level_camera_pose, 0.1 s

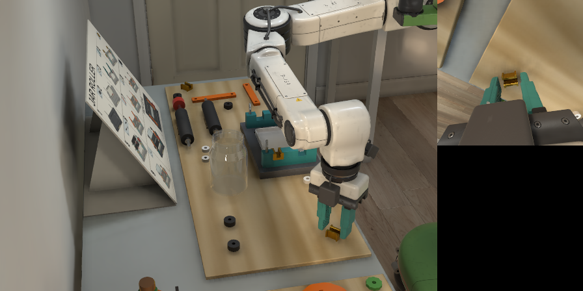R 200 761 908, 0 100 0, -80 0 60, 35. Base. Camera 796, -1 54 84, 100 3 0
R550690477500600500420500560035 B500500500

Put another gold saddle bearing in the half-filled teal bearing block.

R550693477500600500420500560035
